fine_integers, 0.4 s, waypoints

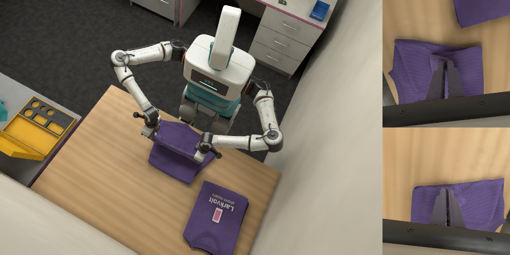R 441 -171 922, 6 0 -100, -100 0 -6, 3. L 431 130 929, 7 1 -100, 100 -1 7, 7. Base. Camera 942 213 2456, -39 -13 -91, -47 88 8
44103,-17102,92231,-21876,21900,-701,344,43096,13022,92939,21951,21835,809,675,0,0,0

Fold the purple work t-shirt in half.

44062,-17089,92245,-21951,21938,-531,322,43019,13014,92904,21980,21838,804,525,6024,0,0
